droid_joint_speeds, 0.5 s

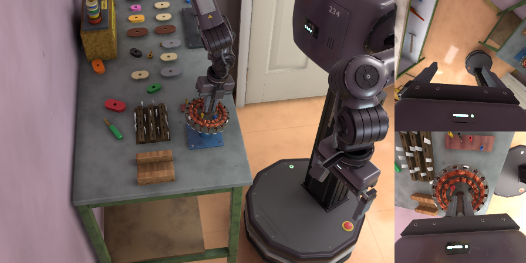R joints 96 47 -123 126 -64 -24 90, 378 -187 136, 20 -5 -98, -94 26 -20, 14. L joints -17 140 18 92 -81 47 111, 460 407 468, 0 0 -100, 0 -100 0, 110. Torso joints 828. Base. Camera 952 705 1269, -33 -56 -76, -85 53 -3

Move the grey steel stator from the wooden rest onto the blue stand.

[0.00, 0.02, 0.09, -0.34, -0.02, 0.59, -0.32, 1.00, 0.00, 0.00, 0.00, 0.00, 0.00, 0.00, 0.00, 0.00, 0.000, 0.000, 0.000, 0.000]
